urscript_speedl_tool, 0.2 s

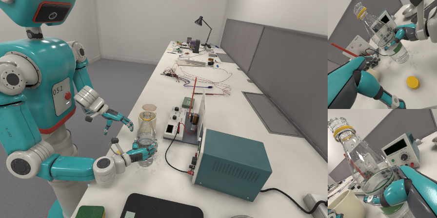R -28 395 434, 21 2 98, 98 -5 -20, 52, tips 14 0 82, 13 63 82, 3 62 83, -8 63 80, -19 69 67. L -130 396 471, 19 97 -16, -98 17 -14, 63, tips 10 16 77, 14 -77 78, 3 -78 78, -8 -78 76, -18 -75 63. Camera 493, 4 52 86, 100 -8 0

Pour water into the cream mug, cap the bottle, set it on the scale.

speedl(in_tool([0.000, 0.000, 0.000, 0.00, 0.00, 0.00]), a=5) # right
rq_move(106) # right
set_thumb([0.000, 0.000, 0.000]) # right
set_index([0.000, 0.000, 0.000]) # right
set_middle([0.000, 0.000, 0.000]) # right
set_ring([0.000, 0.000, 0.000]) # right
set_little([0.000, 0.000, 0.000]) # right
speedl(in_tool([0.030, 0.011, 0.104, -0.39, -0.35, 0.42]), a=5) # left
rq_move(0) # left
set_thumb([0.000, 0.000, 0.000]) # left
set_index([0.000, 0.000, 0.000]) # left
set_middle([0.000, 0.000, 0.000]) # left
set_ring([0.000, 0.000, 0.000]) # left
set_little([0.000, 0.000, 0.000]) # left
